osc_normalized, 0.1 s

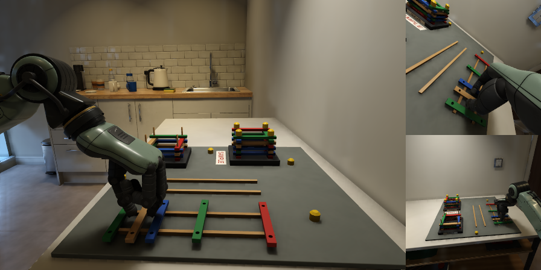R 499 41 39, 0 0 -100, 99 -11 0, 6, tips 20 39 149, 21 75 150, 8 53 89, -13 48 79. Base. Camera 605 -366 284, 2 96 -26, 100 -3 -2

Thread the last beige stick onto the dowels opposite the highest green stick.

[0.001, 0.001, -0.018, 0.000, 0.000, 0.000, 0.99, 0.000, 0.000, 0.000, 0.000, 0.000, 0.000, 0.000, 0.000, 0.000, 0.000, 0.000, 0.000, 0.000, 0.000, 0.000]
